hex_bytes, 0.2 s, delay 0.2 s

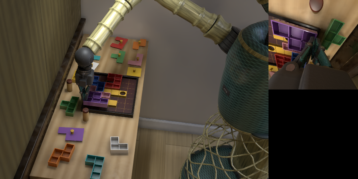R -155 1217 1350, 0 100 1, -99 0 10, 3. Camera 1291, 5 65 76, 100 -7 0

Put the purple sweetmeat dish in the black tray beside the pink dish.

7FD807835800800800FFF
